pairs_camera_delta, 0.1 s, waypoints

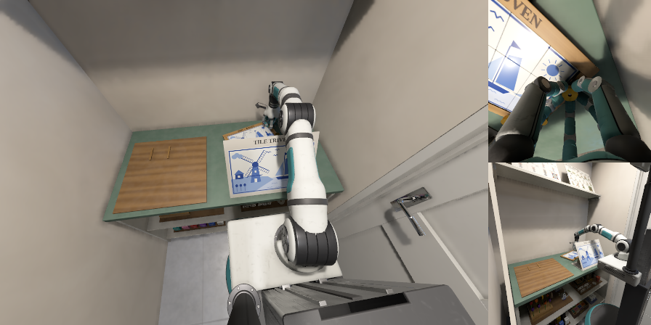R 170 -245 1059, 0 56 83, 98 -17 11, 20, tips 0 -17 146, 18 -5 146, 11 15 146, -10 15 146, -18 -4 146. Base. Head -8 56. Camera 778, 0 -56 -83

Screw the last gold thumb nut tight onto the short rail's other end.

position x=+1 y=-1 z=-1 rotation rx=+0.1 ry=+0.0 rz=+0.0 grip=-14 thumb thumb_x=+0 thumb_y=+5 thumb_z=-3 index index_x=-6 index_y=+3 index_z=-3 middle middle_x=-5 middle_y=-4 middle_z=-3 ring ring_x=+3 ring_y=-6 ring_z=-3 little little_x=+6 little_y=+0 little_z=-3 | base forward=+0 left=+0 turn_left=+0.0 | head pan=-0.9 tilt=+0.0
